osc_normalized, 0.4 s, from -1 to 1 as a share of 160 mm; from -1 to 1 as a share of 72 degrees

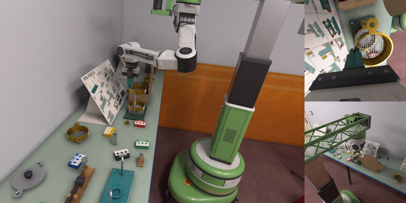R 551 234 177, 0 0 -100, -97 -26 0, 4. Base. Camera 109 1141 586, 27 -85 -44, -93 -35 10

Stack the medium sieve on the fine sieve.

[-0.002, -0.006, -0.083, 0.000, 0.000, 0.000, 0.99, 0.000, 0.000, 0.000]
